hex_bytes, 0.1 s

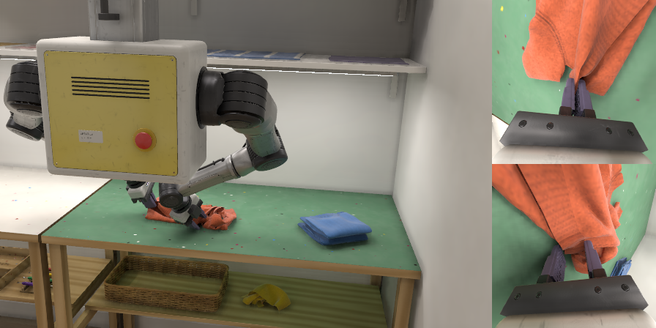R -142 649 1495, 41 75 52, 46 -67 59, 34. L -312 630 1590, 31 87 37, -13 43 -89, 4. Base. Camera 1456, 1 29 96, 100 -3 0

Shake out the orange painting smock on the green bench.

800800800800800800A25800800800800800800FFF800800800
